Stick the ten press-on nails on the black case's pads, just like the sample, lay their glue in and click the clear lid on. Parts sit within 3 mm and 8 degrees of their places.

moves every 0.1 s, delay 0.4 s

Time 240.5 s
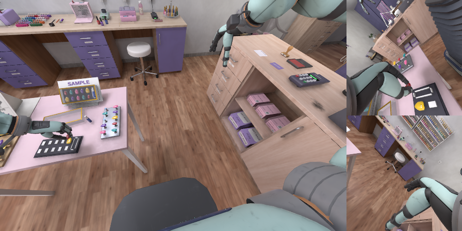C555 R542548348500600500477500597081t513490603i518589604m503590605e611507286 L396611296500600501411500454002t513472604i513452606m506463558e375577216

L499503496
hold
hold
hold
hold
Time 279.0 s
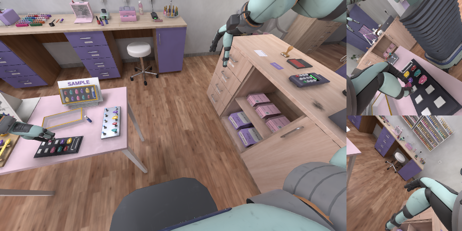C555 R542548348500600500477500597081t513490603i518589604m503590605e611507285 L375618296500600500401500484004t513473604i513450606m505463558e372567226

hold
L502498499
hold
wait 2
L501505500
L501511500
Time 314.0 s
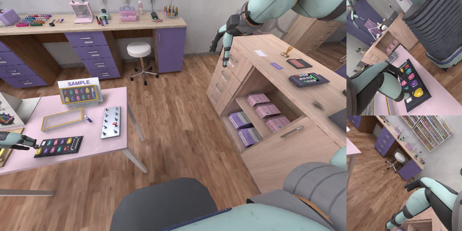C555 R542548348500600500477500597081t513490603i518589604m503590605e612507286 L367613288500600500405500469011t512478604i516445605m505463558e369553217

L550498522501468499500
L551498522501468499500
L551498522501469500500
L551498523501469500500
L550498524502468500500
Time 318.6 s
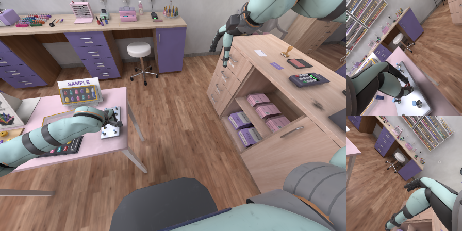C555 R542548348500600500477500597081t513490603i518589604m503590605e611507285 L436619320500600499525499403002t513471604i513451605m506463560e383574250

L500492499
hold
hold
hold
L489494495500507500500
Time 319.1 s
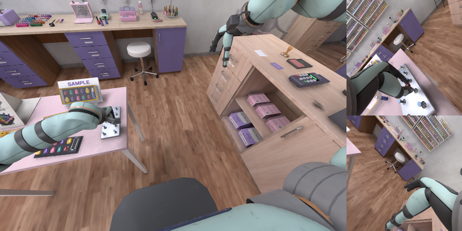C555 R542548348500600500477500597081t513490603i518589604m503590605e611507285 L436614320500600499525499403002t512471604i513451605m506463558e382571251

L476489491500514500500
L464490486500522500500
L456494483500528500500
L452496482500531500500
L452497482500532500500
L452498483500531500500
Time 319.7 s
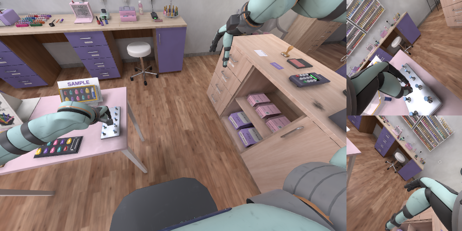C555 R542548348500600500477500597081t513490603i518589604m503590605e611507285 L431612318500600499515499401002t512471604i513451605m506463558e378567245

L452498484500531500500
L452498484501532500500
L453498484501532499500
L454498483500532499500
L455499482500533500500
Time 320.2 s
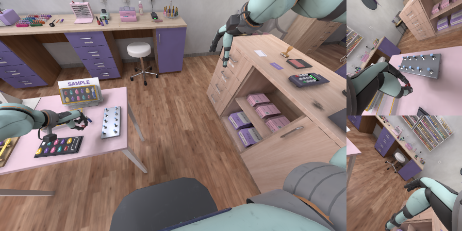C555 R542548348500600500477500597081t513490603i518589604m503590605e611508286 L405610309499600499460499408002t512471604i513451605m506463558e369550223

L456503483500533500500
L458508484500531501500
L468513487499525501500
L479515491499518501500
L488513494499510501500
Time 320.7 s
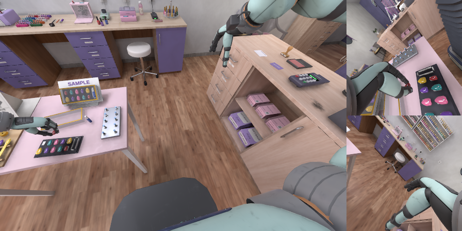C555 R542548348500600500477500597081t513490603i518589604m503590605e611508286 L379610301500600500416500446002t512471604i513451605m506463558e369552220

L494509496
L498504497
L500500498500501501500t502495499i501504499
hold
hold
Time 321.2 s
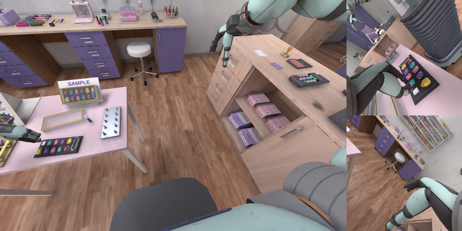C555 R542548348500600500477500597081t513490603i518589604m503590605e612507285 L363617294501600501402501482002t512471604i513451605m506463558e371559230

hold
hold
L502498500
hold
L502498499
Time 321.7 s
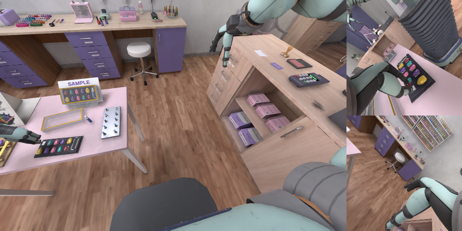C555 R542548348500600500477500597081t513490603i518589604m503590605e611507286 L362618294500600500401500484002t514471605i514451606m506463558e372560231

hold
L501498499
L501499499
L501505500
L501510500500499500500
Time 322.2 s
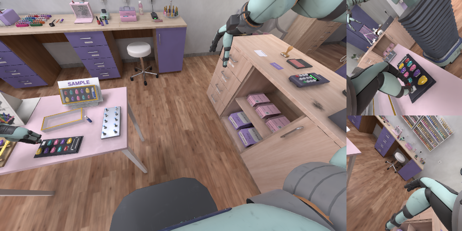C555 R542548348500600500477500597081t513490603i518589604m503590605e611507286 L362618294500600500401500484002t514471605i514451606m506463558e372560231

L501510499
L501507499500499501500
L501504499
L501501499
L501500499
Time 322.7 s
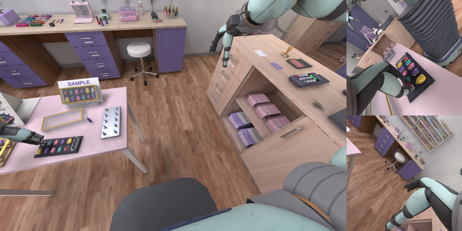C555 R542548348500600500477500597081t513490603i518589604m503590605e611507286 L362621294500600500401500483002t514471605i514451606m506463558e372562231

hold
hold
hold
Lt500501500i500499500
hold
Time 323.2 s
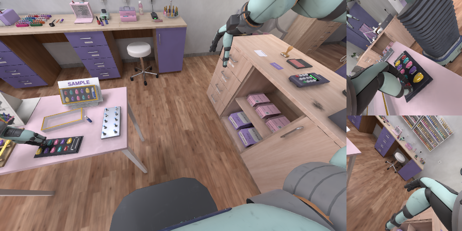C555 R542548348500600500477500597081t513490603i518589604m503590605e611507286 L362624294500600500402500482002t514471605i514451606m506463558e372563231

hold
Lt500501500i499499500
hold
hold
Lt500501500i501500500
Lt499501500i501499500
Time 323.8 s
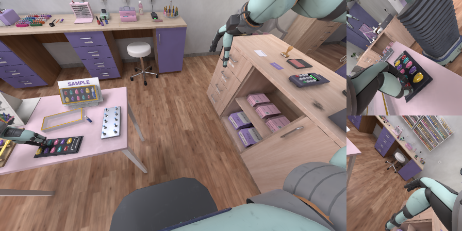C555 R542548348500600500477500597081t513490603i518589604m503590605e611507286 L362624294500600500402500482004t514472605i514449606m506463558e372563231

Lt499502500
hold
Li500499500
Li501499500
L501497499
L501490499
L501483499
L501479499i501500500
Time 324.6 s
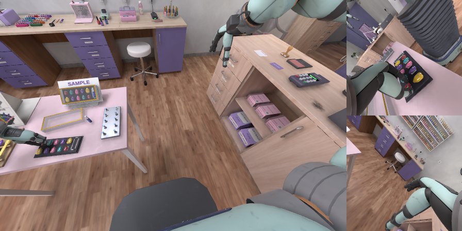C555 R542548348500600500477500597081t513490603i518589604m503590605e611507286 L362624294500600500402500482007t513475605i514448606m506463558e372563231

L501479499
L501486499
hold
Li501500500
hold
